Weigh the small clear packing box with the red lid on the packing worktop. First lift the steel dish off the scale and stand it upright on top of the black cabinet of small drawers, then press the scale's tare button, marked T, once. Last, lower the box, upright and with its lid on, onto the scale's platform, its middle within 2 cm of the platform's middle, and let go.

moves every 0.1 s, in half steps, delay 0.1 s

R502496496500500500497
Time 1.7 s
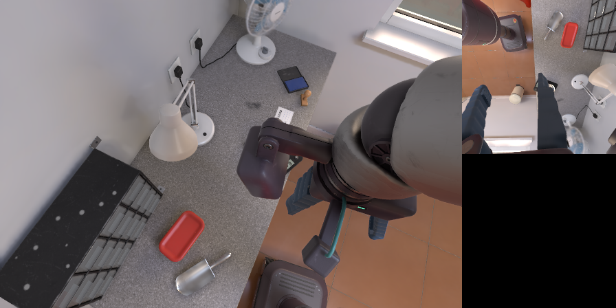C567 R526607267500600500405500530116e564534224

R504508503502496502500
R506526515509490505492
R510544529513482509500
R510558537517476510494
R509566543521474510500
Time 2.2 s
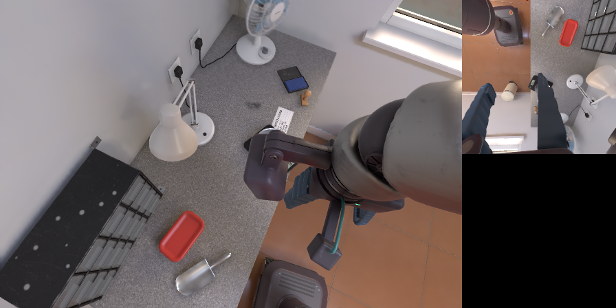C567 R527615272496600507402494520104e567534223

R509566545525474509494
R511570545527474507500
R513570545529474505494
R511568545529474505500
R511568545529474505494
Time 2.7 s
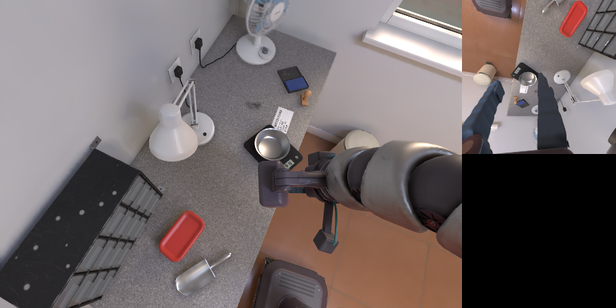C567 R530635285487596526401488493089e576539223

R512572547529472503500
R512574547529474503494
R510574547529474503500
R509574545528474501493
R507574545530476498500
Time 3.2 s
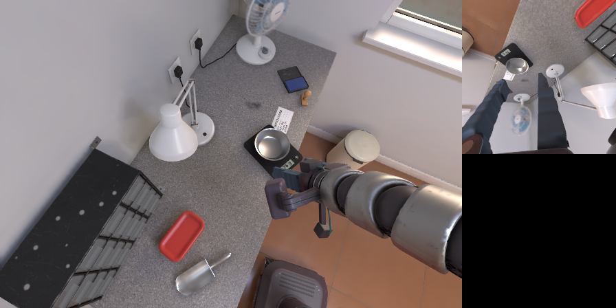C567 R531656299476587544407492465074e579549228

R505574546530476496494
R507576541530478494500
R505574542530480494500
R505576540529480490493e414596508
R505576542531480488500e416610508
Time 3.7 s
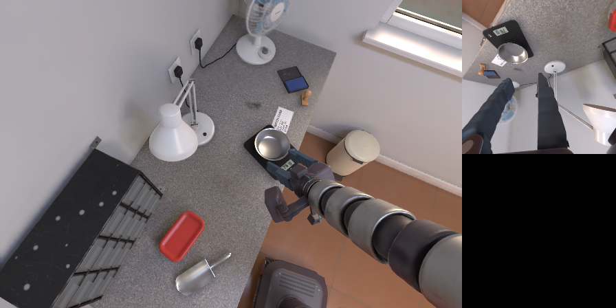C567 R532678312470575559416508446060e565566235

R503576546531480486493e416628504
R501578546530480484500e423640497
R497580545528480483494
R497582541526482483500
R496576531522486485497
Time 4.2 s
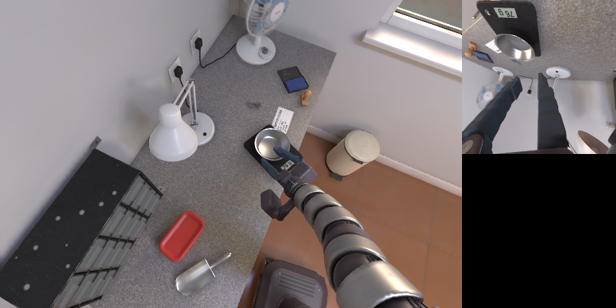C567 R532701325468564570431535437044e546599237

R497566523517490490500
R494552515511492495500e510540547
R497538508e514508565
R502528504502500498500
R502506500
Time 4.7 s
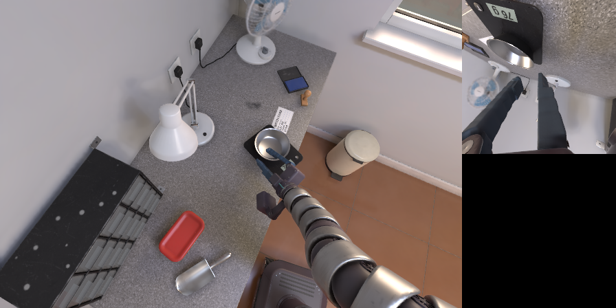C567 R530717331467558575438547437041e545619243

hold
R502498498
hold
R502510504
R506530513
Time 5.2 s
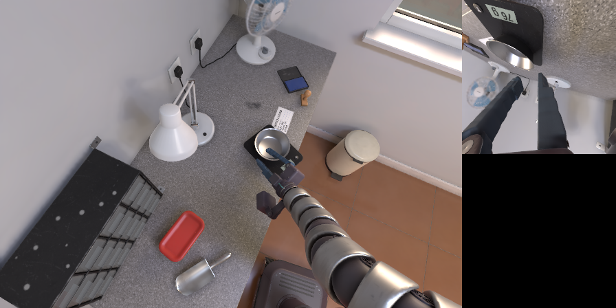C567 R530717331467558575439547437041e546620245

R507546523
R506550532
R506542534500498500500
R504528532
R505512528
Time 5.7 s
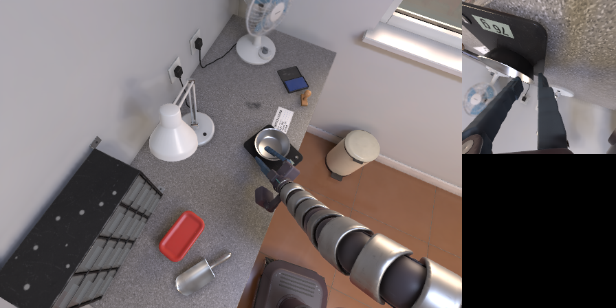C567 R532730340468558575439547437041e553630254

R505504524
R504500516
R505498505
hold
hold
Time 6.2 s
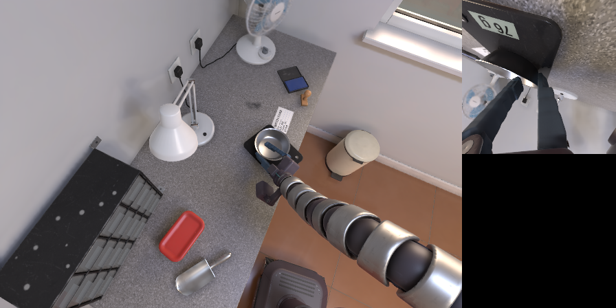C567 R533732345467558574439547436041e559632261

R502496498500500500460
hold
hold
hold
hold
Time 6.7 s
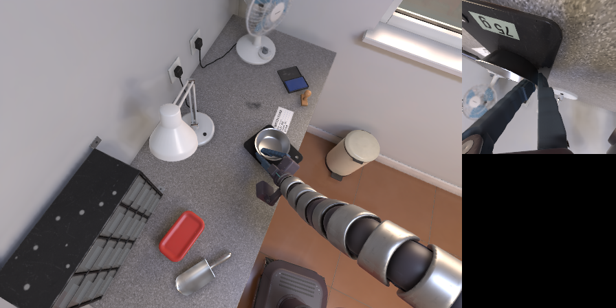C567 R533732345467558574439547436005e559632261

hold
hold
hold
hold
hold
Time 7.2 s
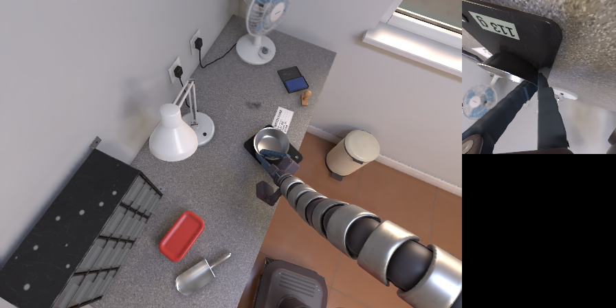C567 R533732345467558574439547436005e559632261

R502492496
hold
hold
hold
R497470490502498500500
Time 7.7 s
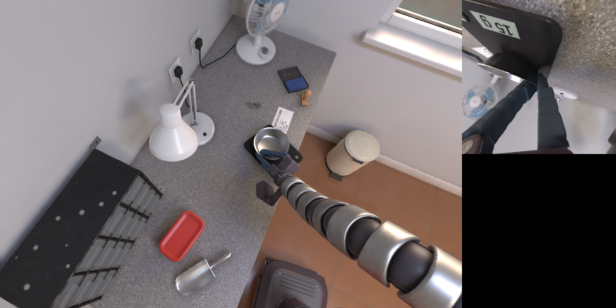C567 R533731344467558574439547436005e559632261

R490444481502496500500
R477430462500492500500
R464424448500488500500e455446445
R454430433502486500500
R447438424502482502500
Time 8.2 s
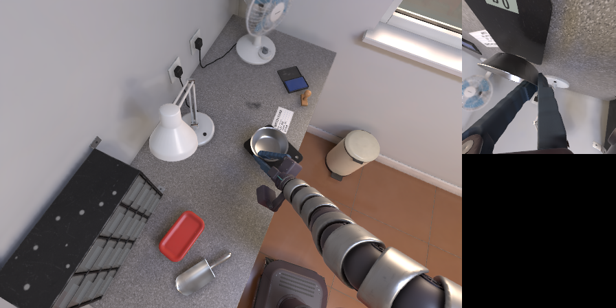C567 R527716335461558571444547432005e552622250

R446448418500482500500
R440446419500480500500
R442450416500480500500
R439450415500478502500
R437450415500478502500
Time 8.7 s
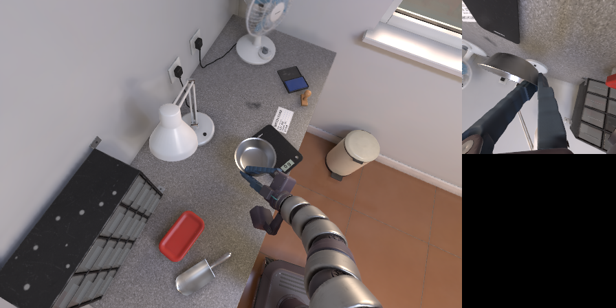C567 R512703313449558563457547423005e540612231

R442452416500480500500
R440448417500480502500e487448455
R435446415500478502500e493444459
R438450417500478500500e492454451
R438446419500480502500
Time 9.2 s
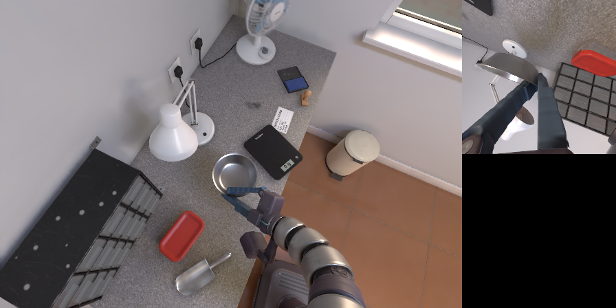C567 R496690290438558553472547416005e535600215

R434446419498480502500
R430444424498480502500
R425440430500480502500
R426442436500482500500
R425442443500484500500
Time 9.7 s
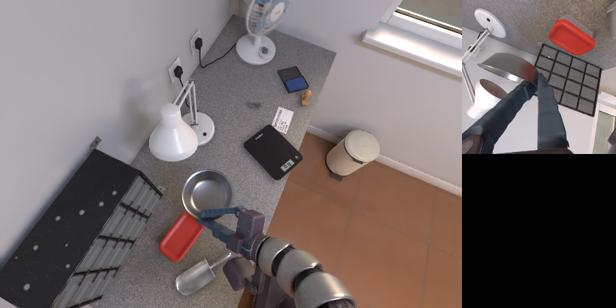C567 R477676270429558541487546412005e534588200

R423440447500484502500e503448490
R418440455500486502500e500450502
R413440462498486502500
R412444472498486502500
R411448482498484502500
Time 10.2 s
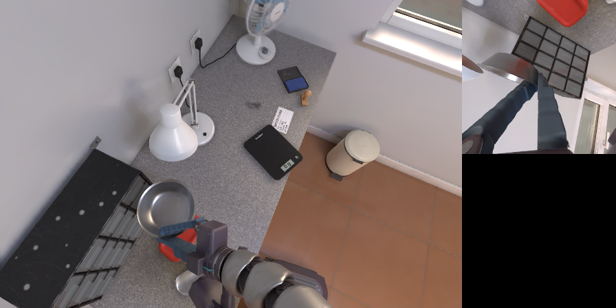C567 R454660258425559530499545411005e534573198

R407452493500482504500
R404456507500482504500e481496573
R406466519500482504500e468518566
R407470527500482504500e457534560
R415484526498482504500
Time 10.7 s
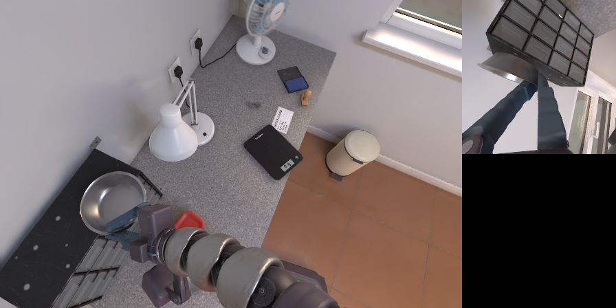C567 R428650261421559517514545412005e530569216

R417490528499482506500
R431508526499484506500
R448524518499488506500
R469530508498492504500
R486530500e484532520
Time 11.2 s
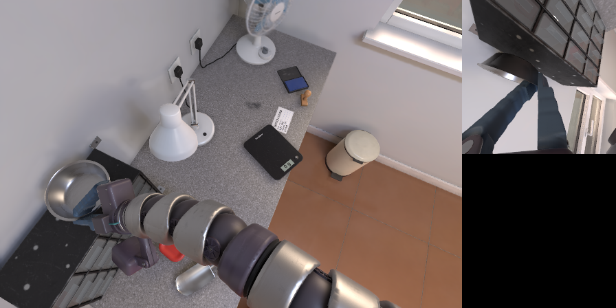C567 R408652268419558506525545414005e520583233

R499520494
R503510492500500500500
hold
R503500494
hold
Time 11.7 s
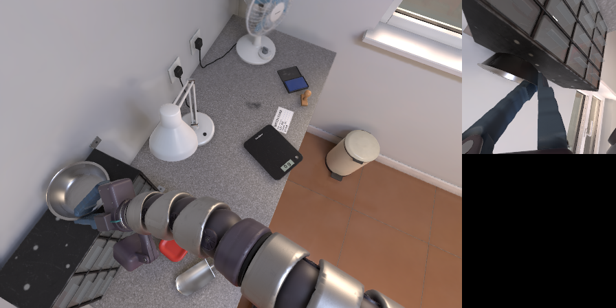C567 R408655268418557505526545414005e519587236

hold
R503498496
hold
R503498496
hold
hold
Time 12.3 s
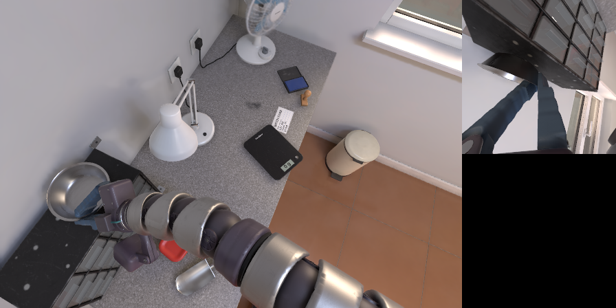C567 R408656268418557505526544414005e519587236

R506506503502500502500
R509516507
R509518507
R506510503502500500500
R504506500
R504504498
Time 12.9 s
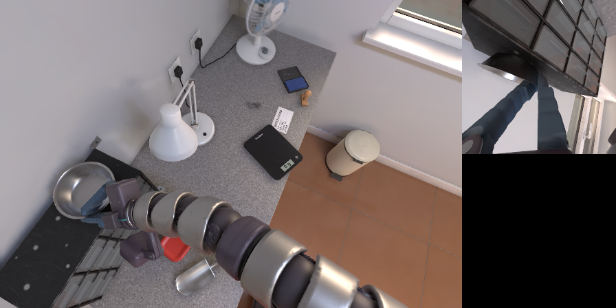C567 R409660270418557506526545415005e519590237

hold
hold
R502500496
hold
R502496498500500500500
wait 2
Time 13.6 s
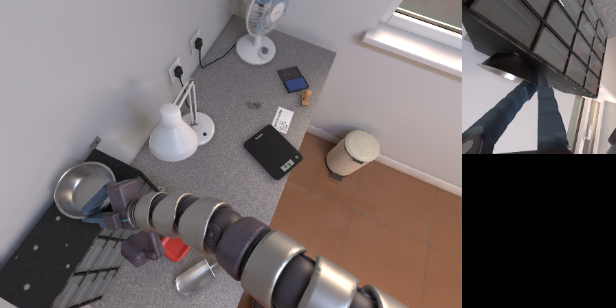C567 R409661270418557506526546415005e519590237

hold
hold
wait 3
R504496498500500500531
hold
hold
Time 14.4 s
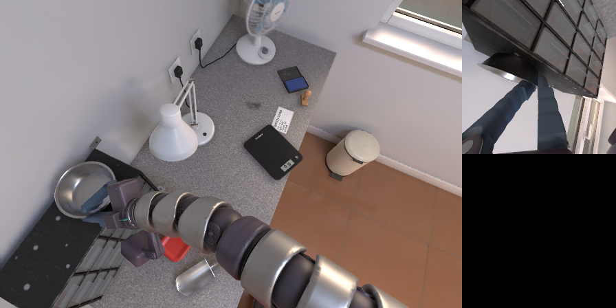C567 R409661270418557506526546415017e519590237

R502496496
hold
hold
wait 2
R520484485
R541472475
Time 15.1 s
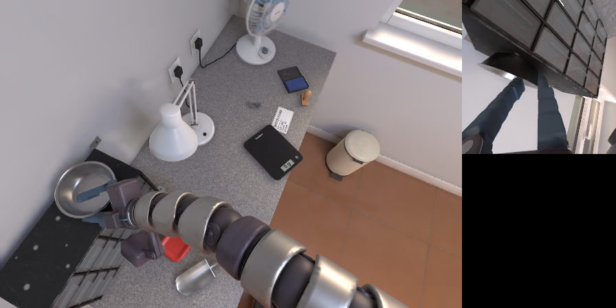C567 R409661270418557506526546415037e519590237

R555464469
R557466471500502498500
R566480482498508496500
R575490501498514496496
R589504522495524495500
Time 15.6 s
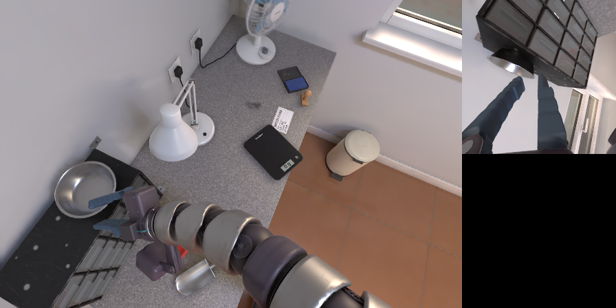C567 R423653265418556508523546414037e527577227

R597516533493530493494e537470486
R599528538491534493500e536480494
R598530545491534493500
R598534547491532493500
R596534545491532495495
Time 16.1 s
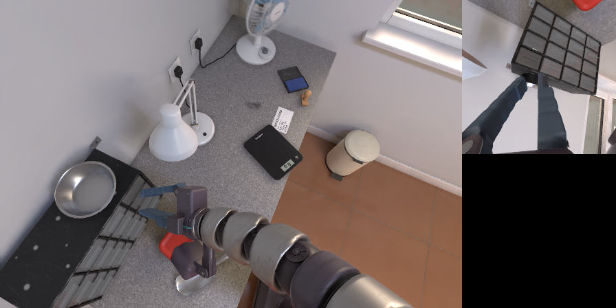C567 R448657275424559527499540408030e537570223

R596534545492530499500
R596534545492528501500
R594534547490526501500
R590532548490524503495
R592536547493524505500
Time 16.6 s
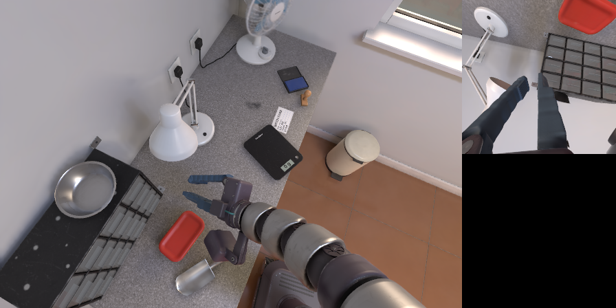C567 R473667288432561541474531409025e542573223

R594536547493524507500
R588532544493522507500
R592536545495524507496e527528537
R592536545495526507500e524530535
R590536544497526506500e522532534
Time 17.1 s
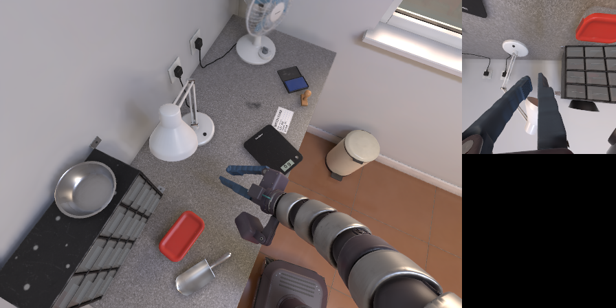C567 R498678302438560550452522415016e549580231

R590536542497526506500e522536534
R589538540497526506495
R594542541497528506500
R592542541497528506500
R590538542499528506500
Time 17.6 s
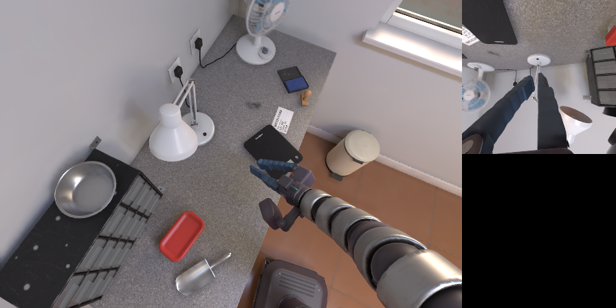C567 R522690315448559562432515428011e556590241

R589538538499530506497
R591542537497530506500
R589540538498530504500e535538542
R591540539498530504500
R589542538497530506500
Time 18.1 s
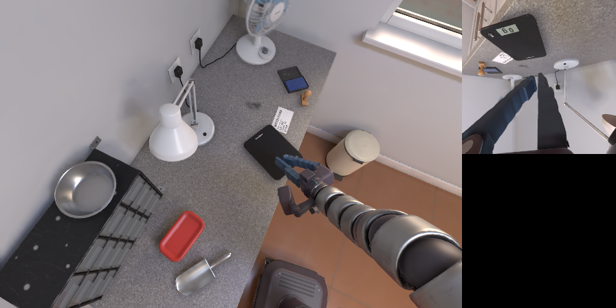C567 R547702327463558572414508449007e565601253

R587544538499530506500
R583546536498528504493
R575556535498526504500
R563558537500522504500
R542556531500516502500
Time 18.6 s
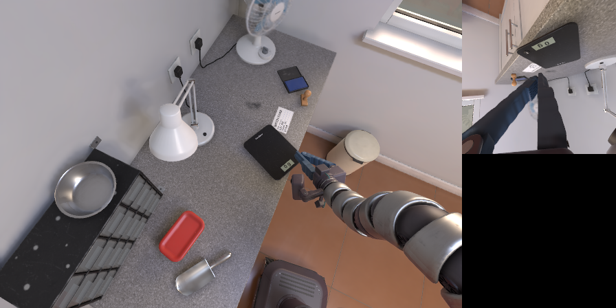C567 R570716339479558579404502474000e576614265

R525548523500510502500
R510536517
R503524508500502500500
R500512500
R500502498
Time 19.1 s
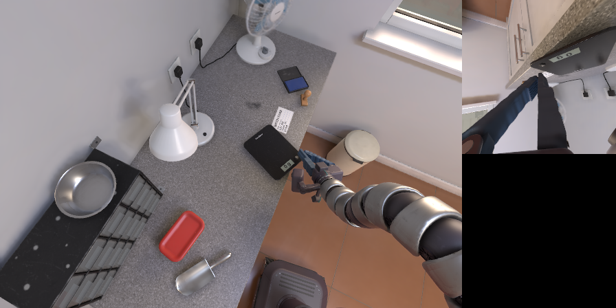C567 R576729346486558580402500482000e580627271

hold
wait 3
R500496498
R498494498
hold
hold
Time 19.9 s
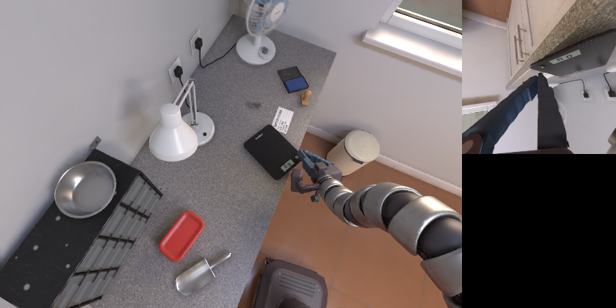C567 R576730346486558580402500482000e580627271

hold
R496506497
R489514495
R491516495
R498512496
R502510498
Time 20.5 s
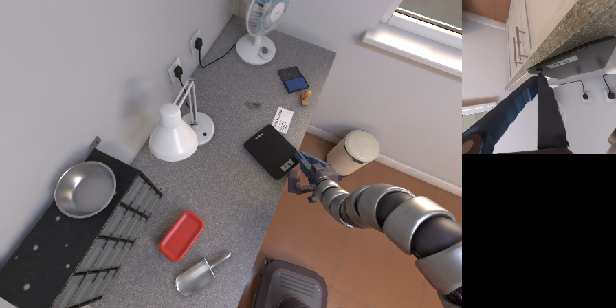C567 R574733346486558580402500482000e578630271

R502508498
R502508498
hold
R502508498
hold
R500504496498500500510
R491486493494500503506
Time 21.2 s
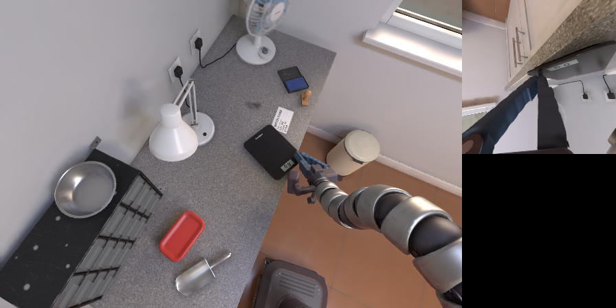C567 R574734346485557581402500482000e579632272

R478464486491500507510
R457452477486502516500
R439456465481502522513
R427466460475504525500
R422482455471504526509
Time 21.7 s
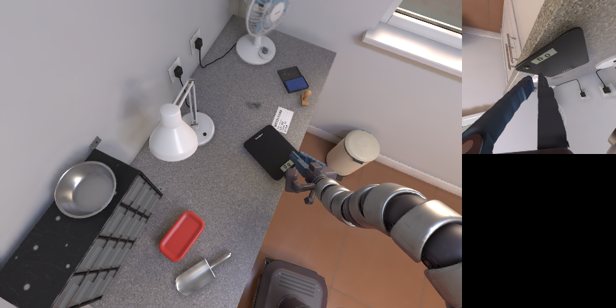C567 R565726341480563575402487484018e576619269

R418484453471506526500
R420488451469506524509e517458504
R417490447468506522500
R415492446466508522510
R411492442466508520500
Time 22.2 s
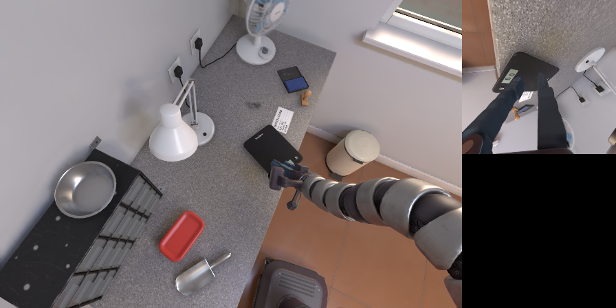C567 R543723329469576557407464498036e575607269

R412490442466508518510
R410490436466508516500
R409492432466510516510
R407492431465512514500
R411494430465510512511
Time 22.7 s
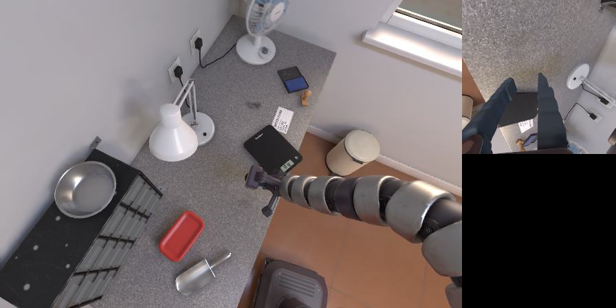C567 R519722313461585535415452521064e572603267

R407490433467510514500
R405490431467510514510e452520471
R404486435470508516500e441516479
R405482443470506518509e440512489
R405480447468504518500e437514495
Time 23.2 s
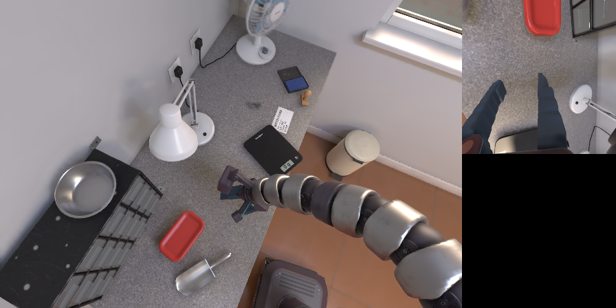C567 R494721295453587511424453545084e561607260

R412478452468502518507
R418478457466502516500
R423476459465500514506
R429480464465498512500
R431482466463496510505
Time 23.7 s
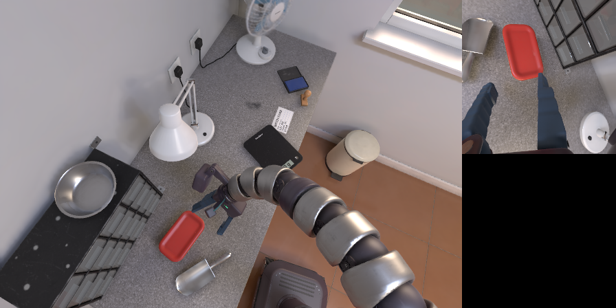C567 R470715282441580486431460561106e544614259

R435484465463496506500
R440488467464496504504
R452494469470494502500
R465500474476496499500
R475506479480498500500
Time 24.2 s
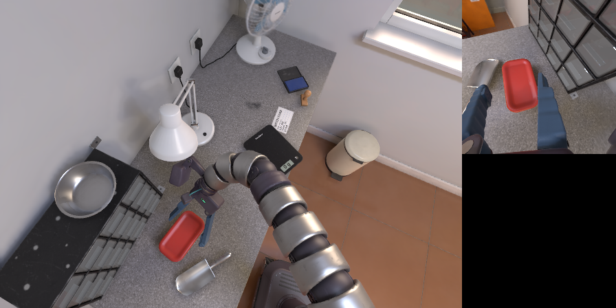C567 R452712274441569459429480568115e530632263

R484510486486498502500
R495508493492500501500
hold
hold
R504498498
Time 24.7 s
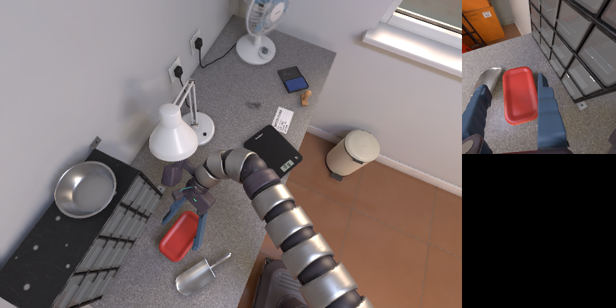C567 R448713271443565451428488568115e529643268

hold
R497508490e497498506
R489524475e488496501
R486532465e485504494
R486530467
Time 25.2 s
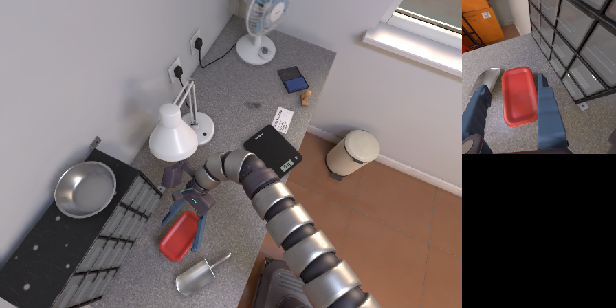C567 R447716269442565451428488568115e529642268

R489522479
R496524480
R496512486
R499502494
R502498498
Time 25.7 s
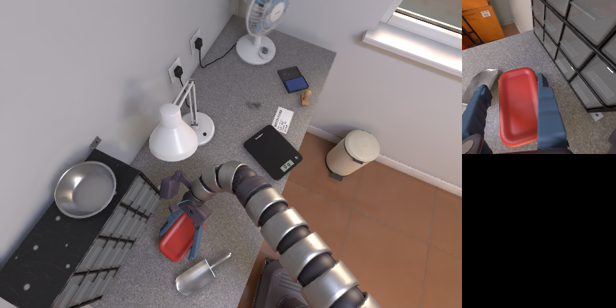C567 R444724263442565450428488568115e526644265

R502496498500500500476
R502496498
hold
hold
hold
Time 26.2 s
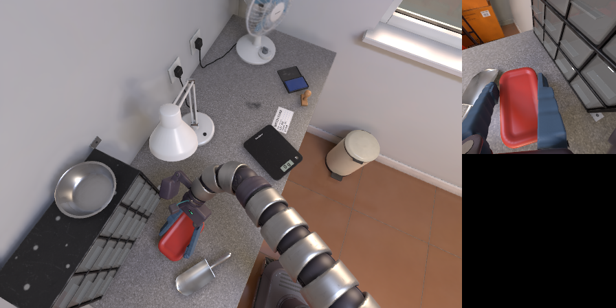C567 R444724263442565450428488568098e526645266

hold
R502496498502500500492
hold
hold
hold
hold
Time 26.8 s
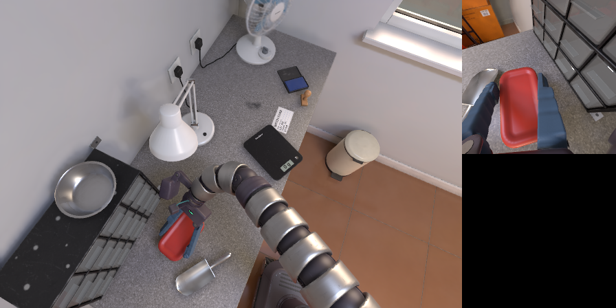C567 R444724263442565451428488568098e526644265

R505476505500502500500
R512456519500506500500
R527452543500512500500
R540464566500518500500
R548476583500524500500
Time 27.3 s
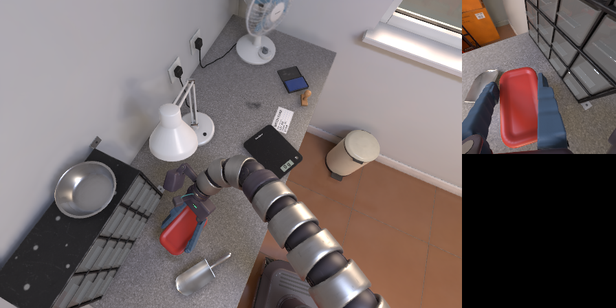C567 R448717270438565455433487573098e529636267

R553484586500526498500
R553494588500526498500
R551500593502528498500
R554502594502530500500
R553500590500528500500
